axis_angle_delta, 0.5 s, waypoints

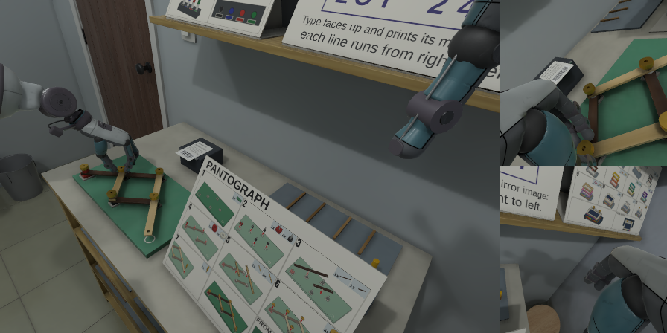R 590 -99 522, 0 -1 -100, 87 -50 0, 119, tips 21 -14 152, 30 130 154, 6 130 155. L 410 691 69, 0 0 -100, -98 22 0, 20, tips 21 -38 153, 34 -77 155, 9 -78 155. Base. Camera 334 -136 609, 48 66 -58, 83 -56 6

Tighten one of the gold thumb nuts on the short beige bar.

right position: 0.0 0.0 0.0; thumb: 0.0 0.0 0.0
left position: 0.0 0.0 0.0; rotation: 0.00 0.01 -1.00 2.0; gripper: 0.3; thumb: 0.0 -0.8 -0.2; index: -0.1 0.4 -0.2; middle: 0.0 0.4 -0.2
base: 0.0 0.0 0.0
